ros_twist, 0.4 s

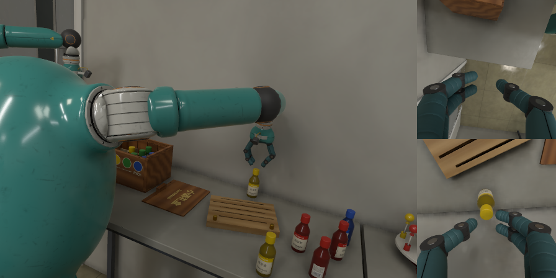R 610 -386 147, 15 2 -99, 0 100 2, 27, tips 0 -23 145, 12 22 146, -12 22 146. L 393 331 270, 0 -1 -100, -99 -12 0, 28, tips 0 23 145, 12 -22 147, -12 -22 146. Base. Camera -456 -618 541, 88 37 -29, 42 -90 12

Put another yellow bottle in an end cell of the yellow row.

right_twist: {linear: {x: 0.005, y: -0.004, z: -0.045}, angular: {x: 0.00, y: 0.00, z: 0.00}}
right_gripper: {position: 0.027}
right_thumb: {thumb_x: 0.000, thumb_y: 0.000, thumb_z: 0.000}
right_index: {index_x: 0.000, index_y: 0.000, index_z: 0.000}
right_middle: {middle_x: 0.000, middle_y: 0.000, middle_z: 0.000}
left_twist: {linear: {x: 0.000, y: 0.000, z: 0.000}, angular: {x: 0.00, y: 0.00, z: 0.00}}
left_gripper: {position: 0.028}
left_thumb: {thumb_x: 0.000, thumb_y: 0.000, thumb_z: 0.000}
left_index: {index_x: 0.000, index_y: 0.000, index_z: 0.000}
left_middle: {middle_x: 0.000, middle_y: 0.000, middle_z: 0.000}
cmd_vel: {linear: {x: 0.000, y: 0.000}, angular: {z: 0.000}}
